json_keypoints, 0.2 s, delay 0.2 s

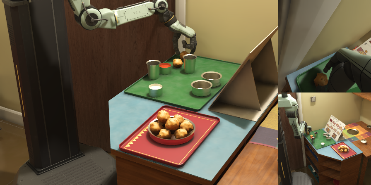R 250 573 43, 0 -1 -100, 67 75 0, 29, tips 20 22 149, 20 89 150, 8 52 89, -13 49 79. Camera 1797 -844 861, -72 53 -44, 60 80 -3
{"arm": {"points": [250.1, 573.8, 163.5, 233.8, 554.9, 43.6, 266.5, 591.4, 43.4], "thumb": [19.8, 22.4, 148.7], "index": [19.7, 88.6, 150.3], "middle": [7.8, 52.4, 89.4], "ring": [-13.1, 48.8, 79.3]}}

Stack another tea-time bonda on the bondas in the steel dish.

{"arm": {"points": [249.9, 572.7, 162.3, 237.0, 557.9, 42.3, 263.2, 587.1, 42.3], "thumb": [19.7, 28.5, 148.7], "index": [20.3, 80.7, 150.3], "middle": [7.9, 52.5, 89.0], "ring": [-13.1, 48.8, 79.4]}}
